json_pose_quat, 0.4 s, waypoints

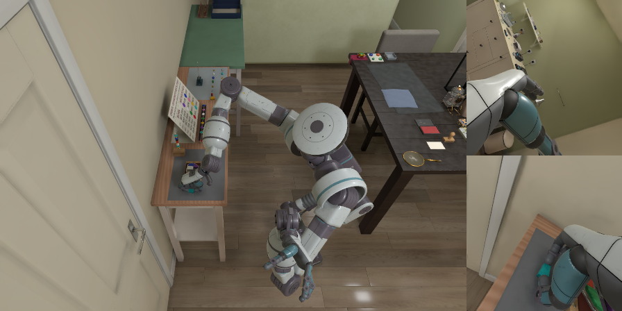R 762 -159 7, 4 -1 -100, 96 -29 4, 14, tips 24 34 134, 26 81 136, 9 54 92. L 522 553 419, 77 62 17, 61 -79 11, 119, tips 21 13 152, 30 -130 154, 6 -130 154. Base. Camera 768 845 1434, -16 -63 -76, -97 25 -1
{"right": {"position": [0.762, -0.159, 0.007], "rotation": [0.016, 0.803, 0.596, 0.016], "gripper": 0.014, "thumb": [0.024, 0.034, 0.134], "index": [0.026, 0.081, 0.136], "middle": [0.009, 0.054, 0.092]}, "left": {"position": [0.522, 0.553, 0.419], "rotation": [0.214, -0.594, -0.247, -0.735], "gripper": 0.119, "thumb": [0.021, 0.013, 0.152], "index": [0.030, -0.130, 0.154], "middle": [0.006, -0.130, 0.154]}, "base": [0.000, 0.000, 0.000]}

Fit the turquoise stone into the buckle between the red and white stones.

{"right": {"gripper": 0.000, "thumb": [0.025, 0.039, 0.131], "index": [0.027, 0.075, 0.132], "middle": [0.009, 0.055, 0.088]}, "left": {"position": [0.523, 0.553, 0.419]}}
